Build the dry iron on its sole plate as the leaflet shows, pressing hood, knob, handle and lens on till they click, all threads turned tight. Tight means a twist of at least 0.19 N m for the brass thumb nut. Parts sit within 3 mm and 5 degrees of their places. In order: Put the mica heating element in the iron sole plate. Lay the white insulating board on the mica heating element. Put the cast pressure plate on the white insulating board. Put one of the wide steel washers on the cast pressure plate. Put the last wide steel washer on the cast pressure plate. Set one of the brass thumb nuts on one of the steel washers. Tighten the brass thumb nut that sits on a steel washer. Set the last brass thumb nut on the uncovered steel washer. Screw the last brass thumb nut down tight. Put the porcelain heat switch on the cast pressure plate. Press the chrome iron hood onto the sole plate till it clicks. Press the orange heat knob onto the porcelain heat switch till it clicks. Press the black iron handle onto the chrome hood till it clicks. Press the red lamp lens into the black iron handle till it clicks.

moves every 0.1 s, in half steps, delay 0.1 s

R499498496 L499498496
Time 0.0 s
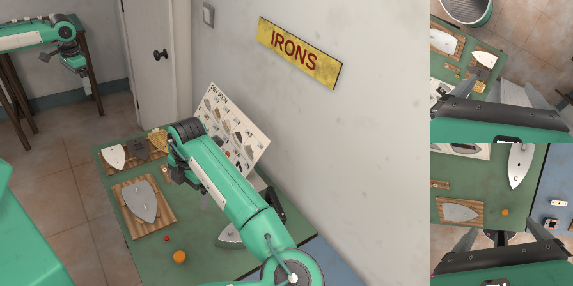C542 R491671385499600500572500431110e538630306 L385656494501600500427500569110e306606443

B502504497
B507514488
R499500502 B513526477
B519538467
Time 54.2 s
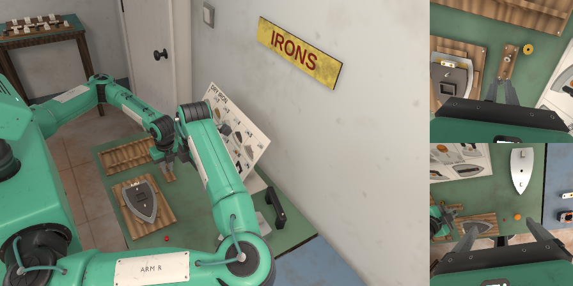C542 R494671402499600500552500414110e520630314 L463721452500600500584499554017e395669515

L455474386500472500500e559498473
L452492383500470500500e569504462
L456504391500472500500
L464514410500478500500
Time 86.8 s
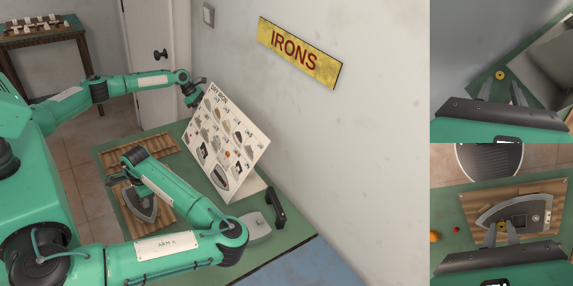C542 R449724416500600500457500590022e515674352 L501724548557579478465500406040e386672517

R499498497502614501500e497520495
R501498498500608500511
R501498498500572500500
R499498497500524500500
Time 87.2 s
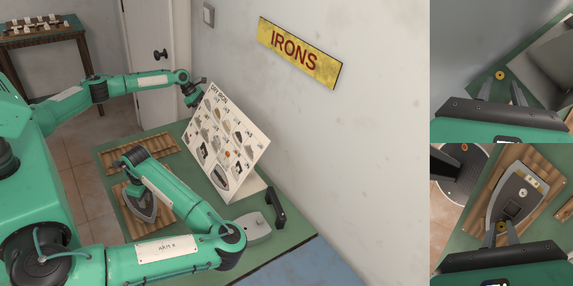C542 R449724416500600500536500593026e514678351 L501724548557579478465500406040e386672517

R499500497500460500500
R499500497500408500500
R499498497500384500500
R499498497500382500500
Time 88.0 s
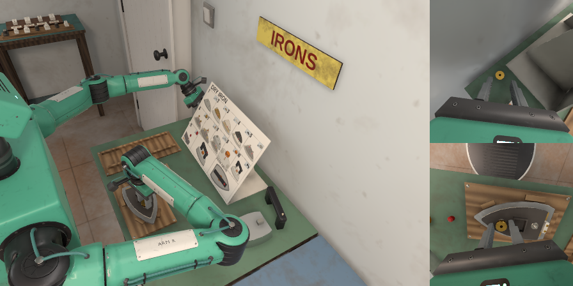C542 R449724416500600500420500560033e515672352 L501724548557579478465500406040e386672517

R499498497500382500500
R499498497500382500500
R499498496500382500500e504476499
R499498497500382500500
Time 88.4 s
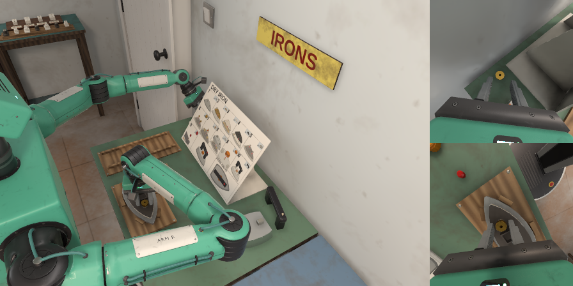C542 R449724416500600499403500476033e515668352 L501724548557579478465500406040e386672517

R499498497500382500500
R501500498500382500500
R501500498500382500500
R499498497500382500500
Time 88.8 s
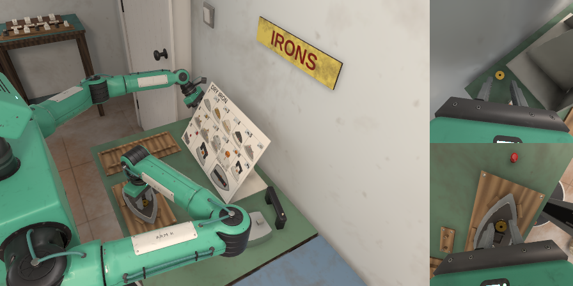C542 R449724416500600500458500409033e516663353 L501724548557579478465500406040e386673517

R499498497500382500500
R499498497500382500500
R499498497500382500500
R499498497500382500500
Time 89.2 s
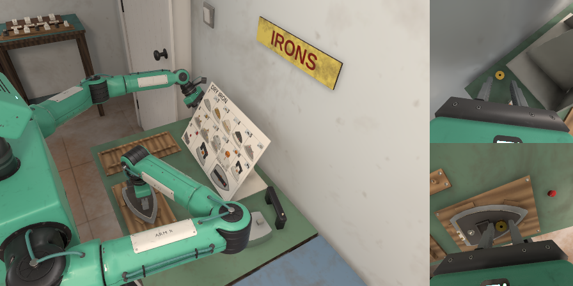C542 R449724416500600500544500410033e516660353 L501724548557579478465500406040e386673517

R499498497500382500500
R501498498500382500500
R501500498499380497500e498484506
R499500496501382498500
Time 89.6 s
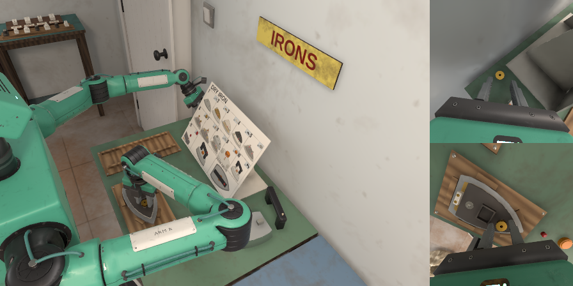C542 R449724416500600500598500478033e516658353 L501724548557579478465500406040e386673517

R499498497500382500500
R499498497500390500500
R499498497500432500500
R499498497500476500500
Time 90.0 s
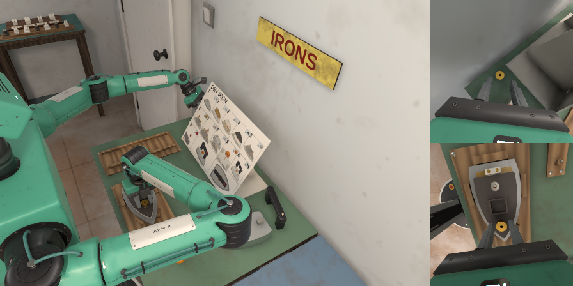C542 R449724416500600500583500556033e516655354 L501724548557579478465500406040e386673517

hold
hold
R499500497500550500482
R499500497500598500500
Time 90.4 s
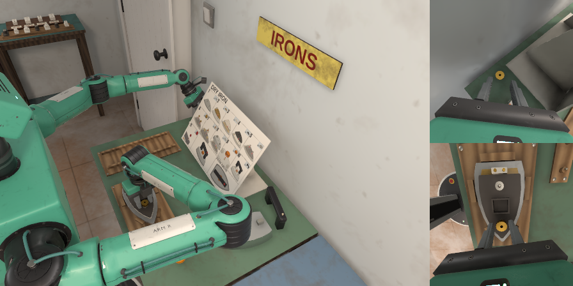C542 R449724416500600500583500556033e516655354 L501724548557579478465500406040e386673517

R501498498500616500500e500504500
R501498496500618500500
R501498498500618500500
R501498498500618500500
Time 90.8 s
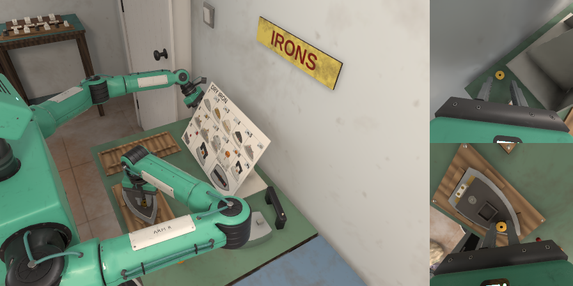C542 R449724416500600500596500473022e516656354 L501724548558579478465500406040e386673517

R499498497502618501500
R499498497502616501500
R499498497500616500500
R499498497500618500500
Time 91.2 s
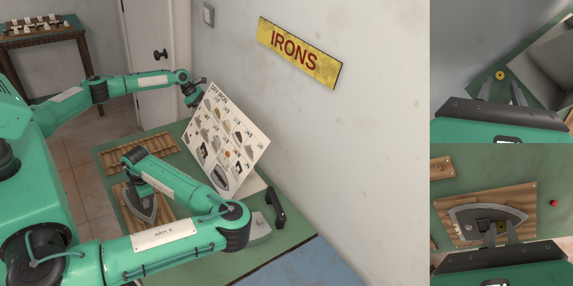C542 R449724416500600500541500409022e516659353 L501724548557579478465500406040e386673518

R499498497502618501500
R499498497502618501500
R499498497502618501500
R499498497502618501500
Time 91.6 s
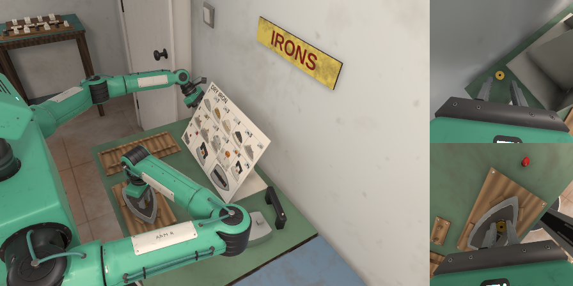C542 R449724416500600500455500411022e516663353 L501724548557579478465500406040e386673518

R501498498500616500500
R501498498500616500500
R501498498503618499500
R501498498503618499500
